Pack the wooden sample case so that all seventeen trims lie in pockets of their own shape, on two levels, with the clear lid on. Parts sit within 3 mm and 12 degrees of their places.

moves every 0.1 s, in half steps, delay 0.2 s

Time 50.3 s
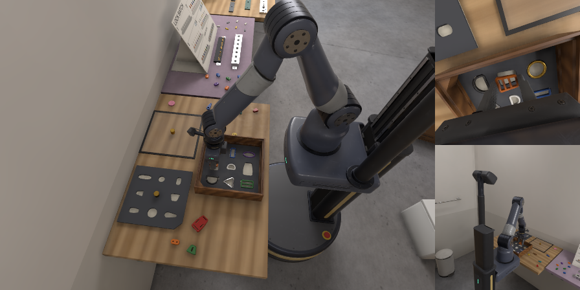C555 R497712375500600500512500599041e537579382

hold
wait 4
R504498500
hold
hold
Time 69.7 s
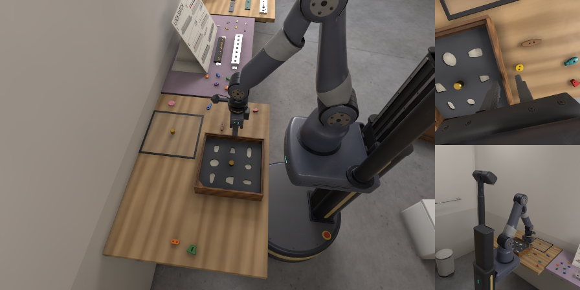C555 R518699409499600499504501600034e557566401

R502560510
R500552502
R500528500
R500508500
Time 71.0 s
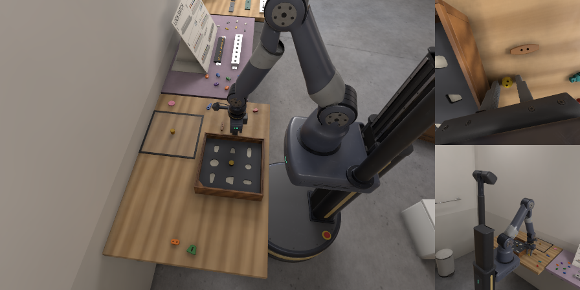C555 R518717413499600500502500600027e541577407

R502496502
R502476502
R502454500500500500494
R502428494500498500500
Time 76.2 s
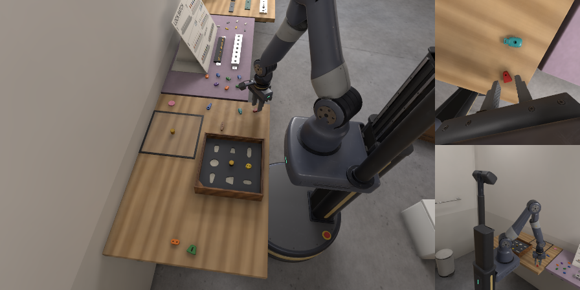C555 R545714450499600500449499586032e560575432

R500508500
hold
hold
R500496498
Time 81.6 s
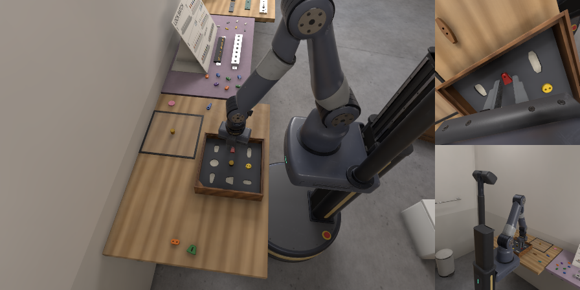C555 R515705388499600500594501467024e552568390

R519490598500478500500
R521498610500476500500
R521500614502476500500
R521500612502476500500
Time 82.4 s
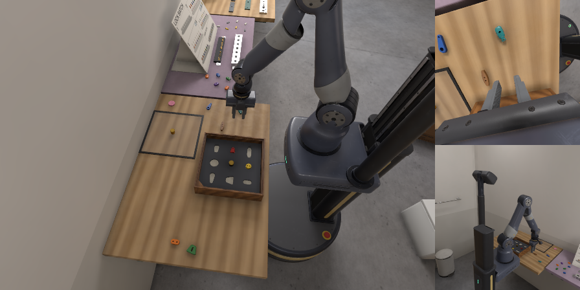C555 R523701431499600500600501498029e558568414

R511552562502486498500
R506542532502492500500
R502520512
R500504504
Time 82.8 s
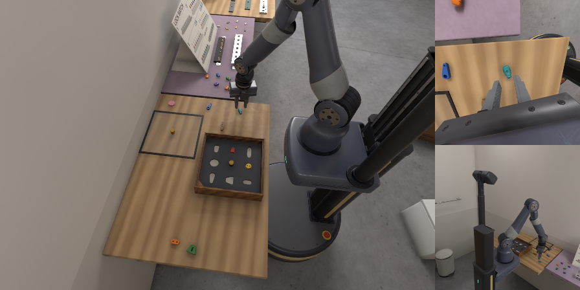C555 R526710448500600500599500511029e553575426

hold
hold
R500514498
R500526498
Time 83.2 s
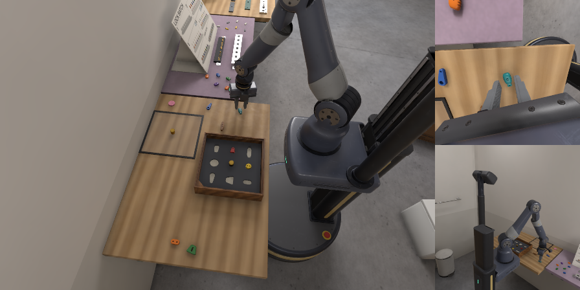C555 R526712449499600501599501512029e553576427

R500526500
R502518500500500500483
R502508500
hold
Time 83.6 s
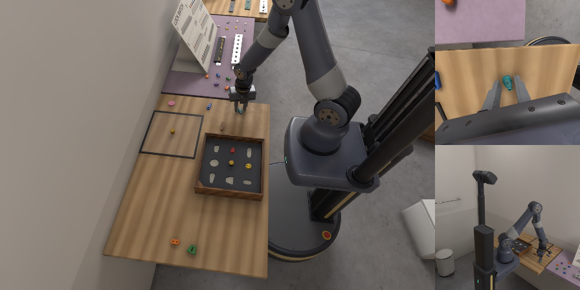C555 R526717448499600501599501512023e550579429

hold
R500496500
R500478498500500500494
R498454492500502500500
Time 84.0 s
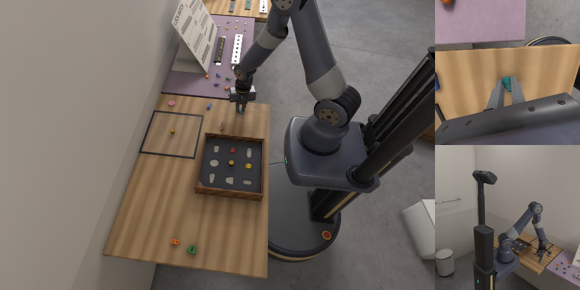C555 R526717449499600501599501512016e550579429

R486428468500504500500
R473418442500508500500
R461440418500510500500
R457476408498512500500
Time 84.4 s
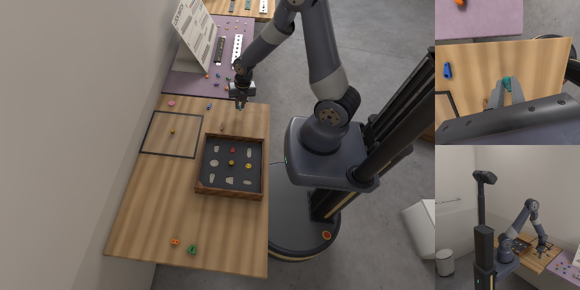C555 R522703442499600501600501509016e557570418

R453494402498512500500
R455498404498512500500
R455500402498512500500
R453500400498512502500
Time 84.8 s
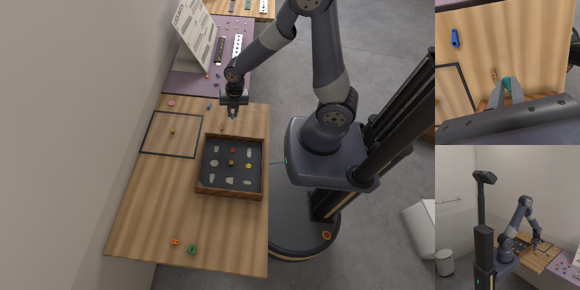C555 R513700421500600501600500500016e554569406

R453500402498512502500
R455502406498512500500
R465512424498510500500
R475522446500508500500
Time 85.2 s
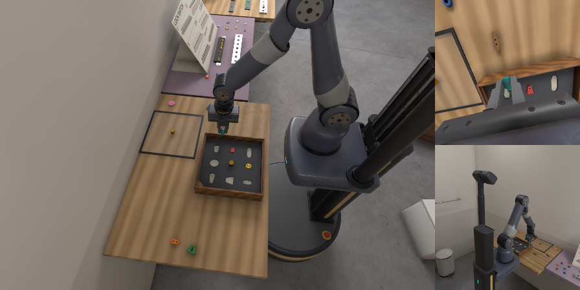C555 R503700399500600500600500491016e549570395

R486540472
R496550492
R500538500498500502500
R500518500
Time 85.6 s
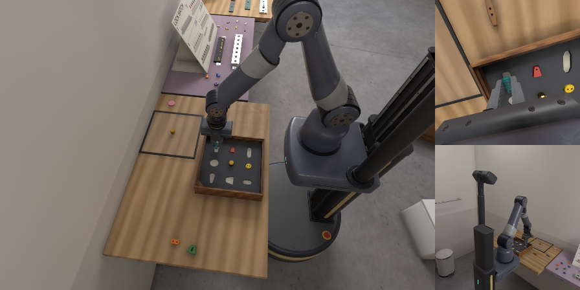C555 R499708392500600500599500488016e541575392

hold
hold
hold
R502498502500500500510
R502498502500500500506
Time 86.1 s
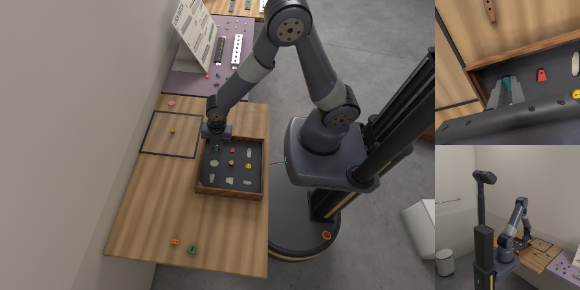C555 R499710392499600500599501488016e539577392

hold
hold
hold
hold
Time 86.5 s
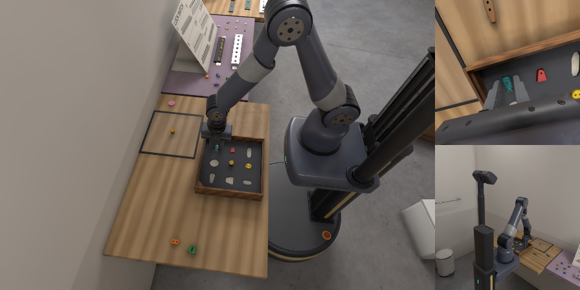C555 R499710392499600500599501488026e539577392

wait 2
R500498500
R500494500
R500482502
R500464504500498500500
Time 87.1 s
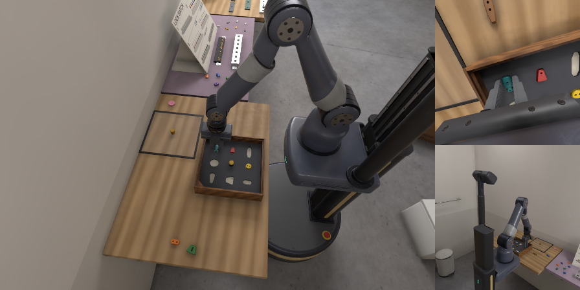C555 R499709392499600500599501488022e540576392

R488458520500488500500
R464464548500470500500
R441476575500452500522
R427490593500440500500
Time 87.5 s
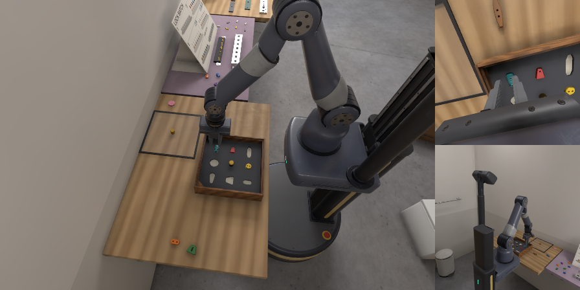C555 R495702397499600500600501498022e544574394

R423498599500434500500
R419500605500430500500
R419500605500432500500
R421500601502434502500
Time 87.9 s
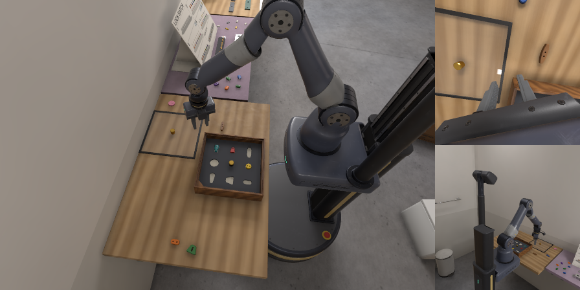C555 R478700418499600499589501545044e536581405

R421500601502432502500
R419498603502432500500
R419510603500432500500
R421530599500434502500
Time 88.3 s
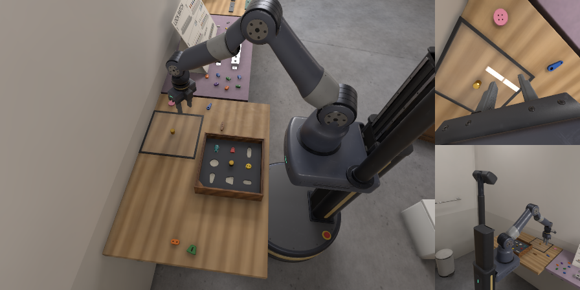C555 R460700440500600500556500583044e527595417

R435546585500444502500
R457548554502464502500
R478538526502480502500
R492516508
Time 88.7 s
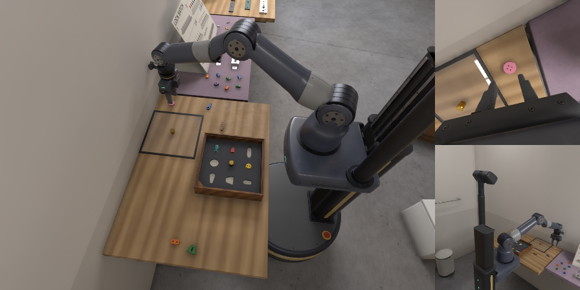C555 R447709458500600499519501598044e518617427

R498502502
hold
hold
hold
hold
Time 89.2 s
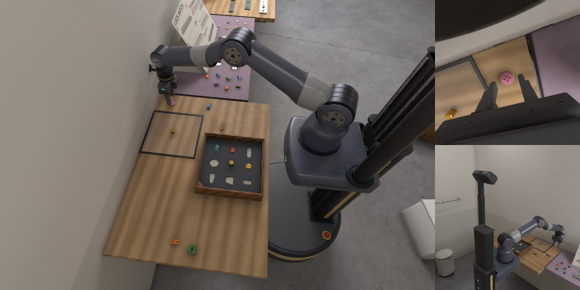C555 R445711459499600500516500599044e517620427

R502498498
hold
R502498498
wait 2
R502512498
R502526498
R502528500
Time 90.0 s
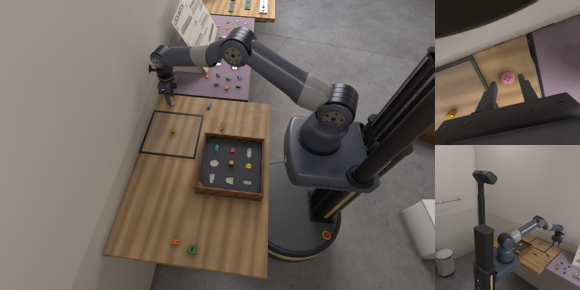C555 R445711459499600500516500599044e517620427

R502518500500500502483
hold
R502502500500500500500
hold
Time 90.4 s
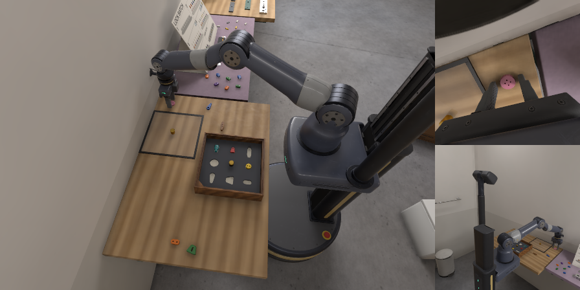C555 R446717459499600500516500599040e516622427

hold
hold
R502496500500500500494
R502476498
R504452494500498500500
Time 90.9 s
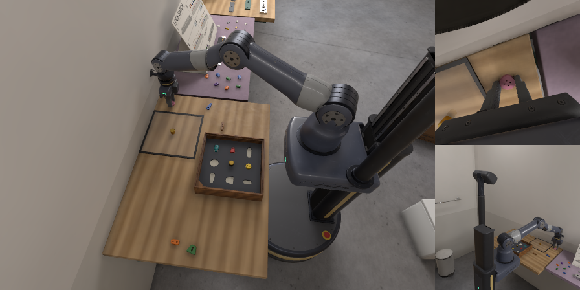C555 R446717459499600500516500599031e516623427

R516426476500494500500
R530416452500488500500
R549436422500478500500
R563472399500472498500
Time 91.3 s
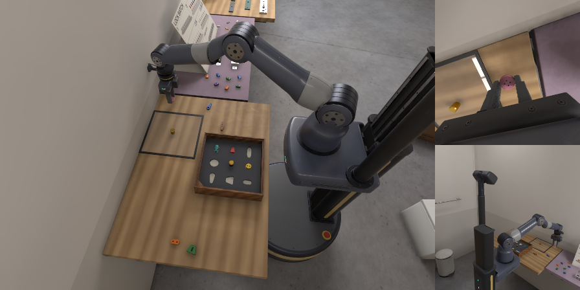C555 R449703454499600500512500599031e520609424

R569492389500470498500
R569498389500470500500
R569498391498472500500
R571498389498472500500
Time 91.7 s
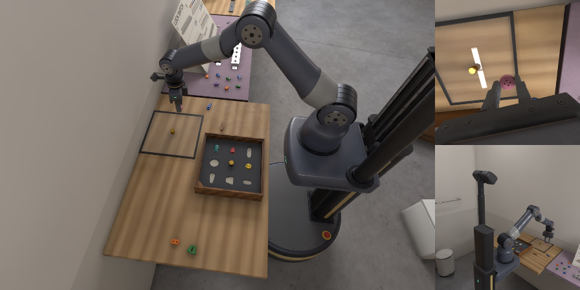C555 R462700431499600501490499600031e528591411

R569498391498470498500
R569498391500470498500
R569500391500470500500
R569500391498470500500
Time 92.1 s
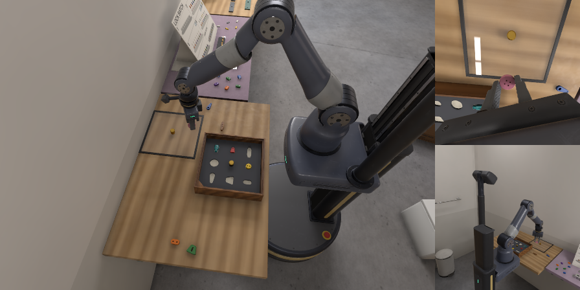C555 R477700407499600500468499595031e536580399

R569498391498470500500
R565500397498472500500
R555508415500478498500
R539518440500484498500
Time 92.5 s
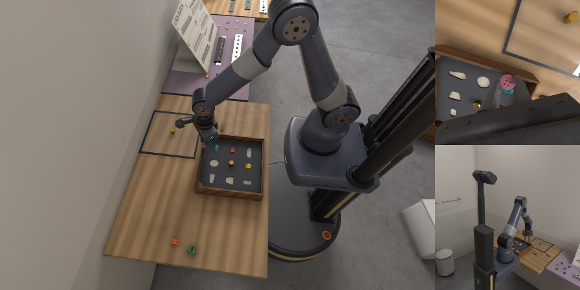C555 R492700383499600500448499585031e543574387

R520536468498492500500
R506548490
R500536500
R500518502
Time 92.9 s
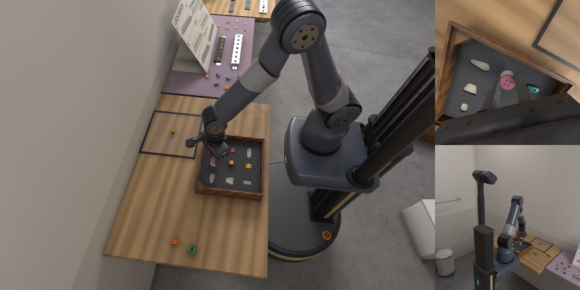C555 R497707374499600500442500581031e541576382

hold
hold
hold
hold
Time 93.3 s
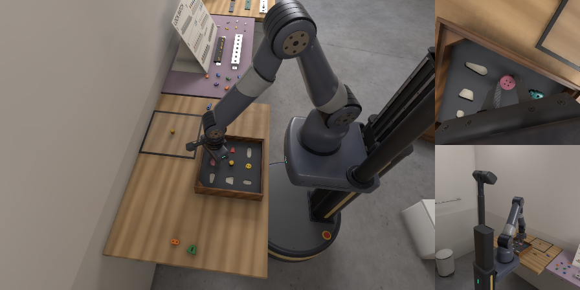C555 R497710374499600500442500582031e539578382

hold
R502500502
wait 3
R502498502500500500510
R502498502500500500507
hold
hold
R500496500
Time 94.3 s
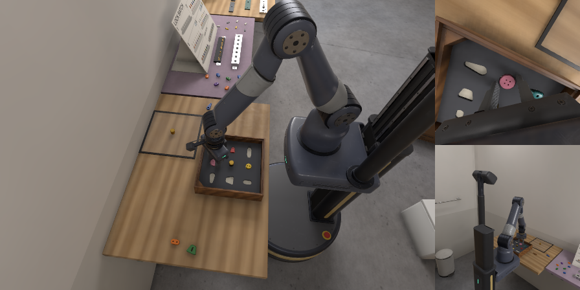C555 R497710375499600500442500582038e539578382

R500494500
R500482500
R500464498
R494458480500506500500
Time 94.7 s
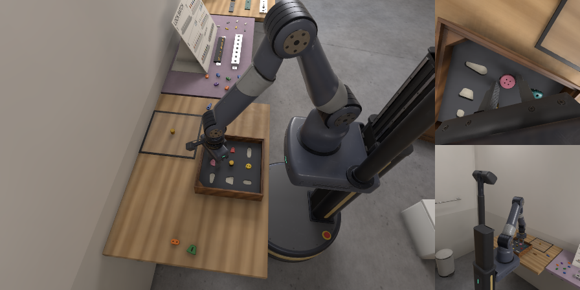C555 R497708374499600500442500582038e540577382

R480464452500514500500
R465476424500520500491
R457490404500526500500
R455498394500528500500
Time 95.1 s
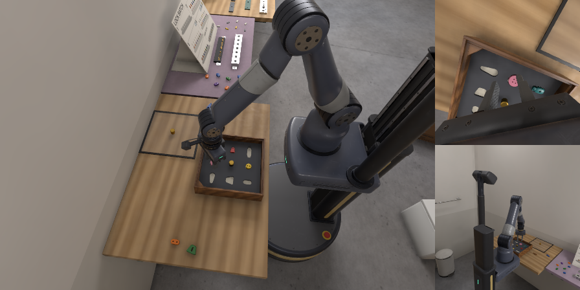C555 R492701364499600500450500587034e543575378

R455500392498528500500
R453498392498530500500
R453498394498530500500
R453498392500528502500
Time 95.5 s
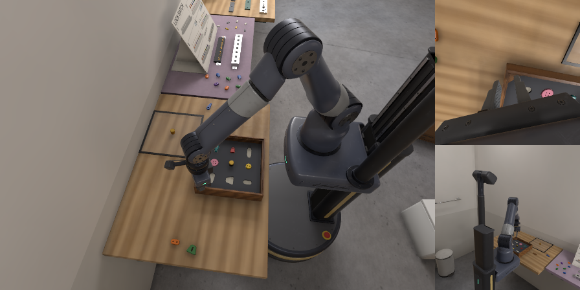C555 R482700341500600500470500595029e538583366

R455498392500528502500
R455510392498530500500
R455530396498528500500
R463544416498524502500
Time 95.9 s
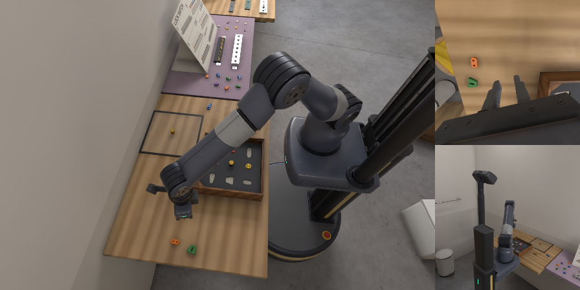C555 R472701316500600500492500600029e532595353

R475550442498516502500
R488538472498508500500
R496518492
hold
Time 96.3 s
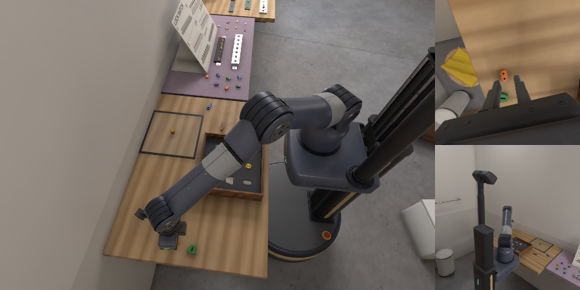C555 R466711303500600500504500600029e527611345

hold
hold
hold
R500512500500510502500
R500524498500520502500
